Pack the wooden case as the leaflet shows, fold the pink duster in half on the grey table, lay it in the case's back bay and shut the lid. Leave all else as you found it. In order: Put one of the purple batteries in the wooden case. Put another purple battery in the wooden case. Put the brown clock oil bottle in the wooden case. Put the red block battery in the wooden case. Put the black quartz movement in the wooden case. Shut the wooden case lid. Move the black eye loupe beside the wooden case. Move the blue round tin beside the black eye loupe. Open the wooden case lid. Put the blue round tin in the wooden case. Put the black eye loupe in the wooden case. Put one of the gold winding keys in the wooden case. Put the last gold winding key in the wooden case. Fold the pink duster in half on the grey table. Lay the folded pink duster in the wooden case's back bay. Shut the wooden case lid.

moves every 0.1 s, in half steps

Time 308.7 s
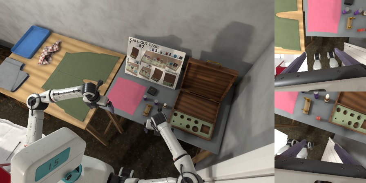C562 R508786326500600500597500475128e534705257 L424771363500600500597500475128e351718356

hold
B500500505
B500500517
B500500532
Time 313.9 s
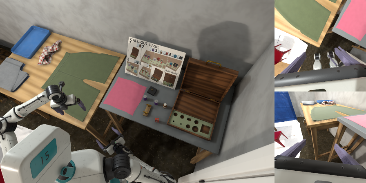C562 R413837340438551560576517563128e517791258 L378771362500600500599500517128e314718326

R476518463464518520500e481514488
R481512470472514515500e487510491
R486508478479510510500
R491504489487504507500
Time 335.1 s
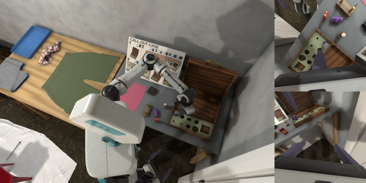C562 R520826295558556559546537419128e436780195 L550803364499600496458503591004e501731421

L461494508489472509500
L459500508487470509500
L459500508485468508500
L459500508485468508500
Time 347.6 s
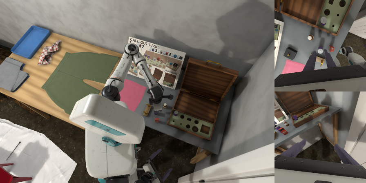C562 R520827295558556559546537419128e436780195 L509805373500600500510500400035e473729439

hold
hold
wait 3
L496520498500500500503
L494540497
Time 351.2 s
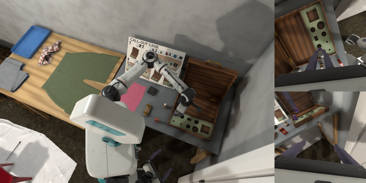C562 R520826295558556559546537419128e436781195 L550799364500600500441500419025e501726421

L523544496500512498500
L506544501
L500522500
hold
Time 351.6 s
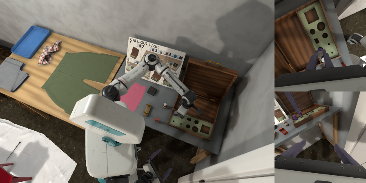C562 R520827295558556559546537419128e436781195 L553806363500600500437500423025e503729419

hold
hold
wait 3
L498514500
L498526498500500502500
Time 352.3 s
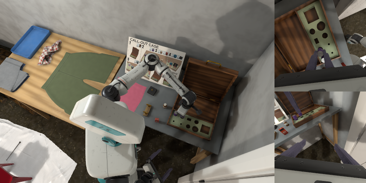C562 R520827295558556559546537419128e436781195 L552808363500600500437500423025e503730419

L498526498
L500520500
L498518500
L498516500
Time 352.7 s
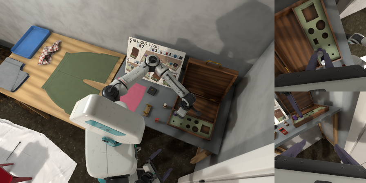C562 R520827295558556559546537419128e436781195 L552813363500600500437500423025e503732418

L500510500
hold
hold
L500500500502500500514
hold
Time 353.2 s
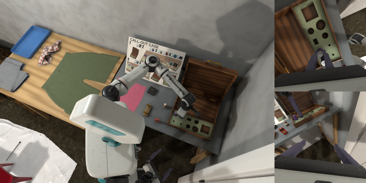C562 R520827295558556559546537419128e436781195 L552813363500600501437500423025e504733418

hold
hold
hold
hold
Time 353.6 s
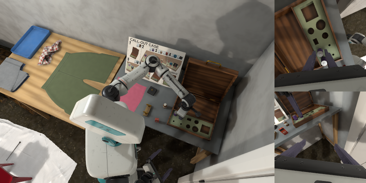C562 R520827295558556559546537419128e436781195 L552813363500600501437500423039e504733418

L500488502
L496464504e493478509
L480452514500506500500e479472524
L456460534500512500500e462478538
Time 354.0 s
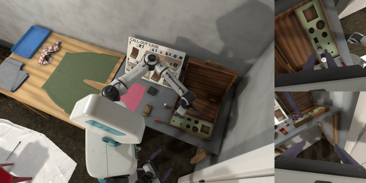C562 R520827295558556559546537419128e436781195 L552808364500600501436501423039e502729420

L436476552500516500500
L427490559498520500500
L425500558500520502500
L428500557500520502500
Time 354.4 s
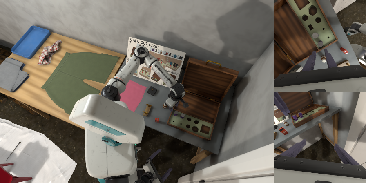C562 R520827295558556559546537419128e436780195 L536804376501600500425501433039e486728433

L439504548500518502500
L454512535500512500500
L474514521502506500500
L489508509
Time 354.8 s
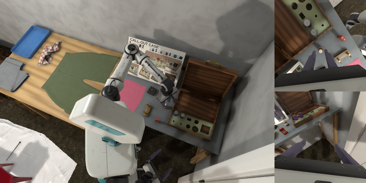C562 R520827295558556559546537419128e436780195 L526805384501600500419501441039e473729439

L498502502500500502500
hold
hold
hold
hold
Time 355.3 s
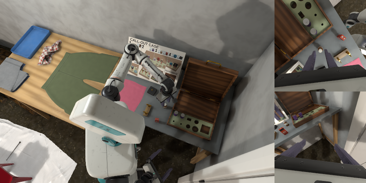C562 R520827295558556559546537419128e436780195 L525806385500600500419500441039e473729439

hold
L500522500
L498544498500502500500
L498550500
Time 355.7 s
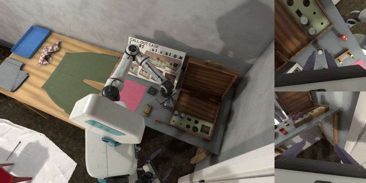C562 R520827295558556559546537419128e436780195 L525812384500600500419500442039e474730438

L500542500500500500500
L500526500
hold
hold
hold
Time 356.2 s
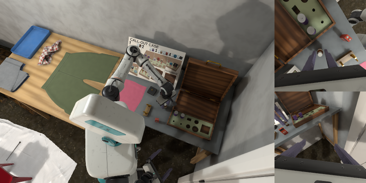C562 R520827295558556559546537419128e436780195 L525817384500600500419500442039e475732438

L500500500500500500461
hold
hold
hold
hold
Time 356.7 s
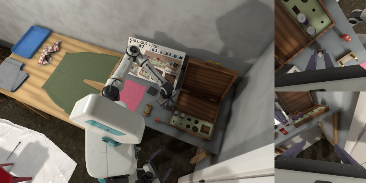C562 R520827295558556559546537419128e436780195 L525817385500600500419500442026e475732438

hold
L500484500e500490500
L502456498e500476502
L515432490500506500500e510476497
L535422478500516500500e534480487
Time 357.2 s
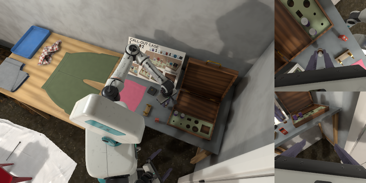C562 R520827295558556559546537419128e436781195 L526808384501600500418500443025e475729438

L556436466500526502500e559480472
L573464456500532500500e577482458
L582486448500536498500
L582496448500536498500
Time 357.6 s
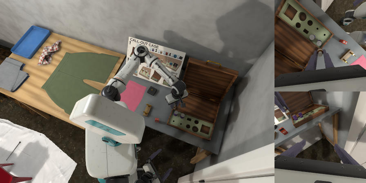C562 R520827295558556559546537419128e436781195 L541799374500600500407500464025e491725430

L582498448500536498500
L582500448500536498500
L582502448500536498500
L584502449500536498500
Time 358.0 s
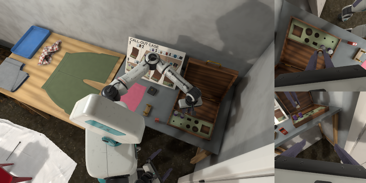C562 R520827295558556559546537419128e436781195 L559798363499600500400499491025e506726415

L582504450500534496500
L578512452500534496500
L560528464500526496500e530510443
L530548485498512498500e513516473
